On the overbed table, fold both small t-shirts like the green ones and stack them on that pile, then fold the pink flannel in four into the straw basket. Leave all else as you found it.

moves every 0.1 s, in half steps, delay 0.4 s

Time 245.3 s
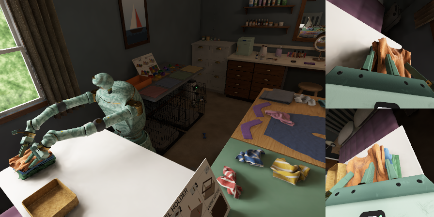C530 R255713485480562424427542554032e279682597 L284713463433562458427458554032e383685524

R479496519500500500503 L525496488500502500503
R486478523504498501500 L527478498501502496500e525484479
R498456526509496501504 L526458509503502491500e517466488
R503444530511496501500e495456512 L527444512503504489500e512458492
R506446532513496500503 L528446516505506488504e511460494
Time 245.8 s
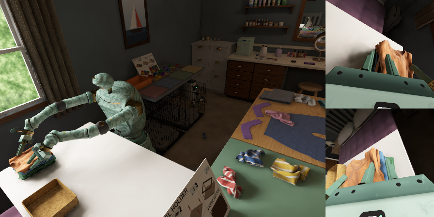C530 R249712489479562424428542554032e277682601 L290712460433562458427458554035e390687518

R517450541520494498500 L533452531509506482500
R530454555527492493500 L541454548515508474500
R537454564533490492500 L544454557518510471500
R537456564535490491505 L545456561518512471505
R539456561535488491500 L544458559518512471500
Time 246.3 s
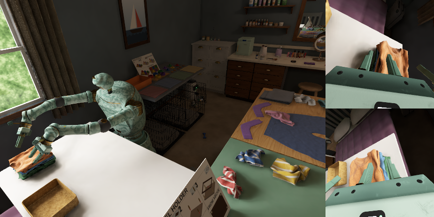C530 R251698498484572433425535556039e275673604 L298698465440572465425465555039e394678515

R535458558531490492500 L542460554516510472500
R525474538520494496500 L527474538510506480500
R509492514508498498500
hold
R502502499
